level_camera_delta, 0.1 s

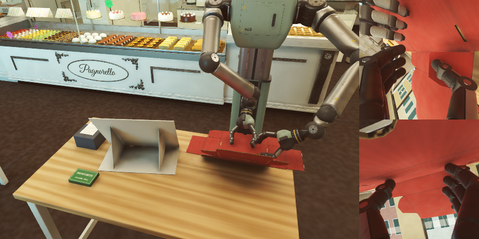R 290 815 1010, -24 56 -79, 90 -17 -40, 84, tips 0 -52 145, 23 50 147, 0 50 147, -23 50 147. L 354 770 911, -79 57 24, 18 58 -80, 44, tips 0 31 145, 23 -31 147, 0 -31 147, -23 -31 147. Base. Camera 1642, -2 55 83, 100 3 0

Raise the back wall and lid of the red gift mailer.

R500504500500500497501t500500500i500500500m500500500r500500500 L498501498500500500501t500501500i500500500m500500500r500500500 B500500500
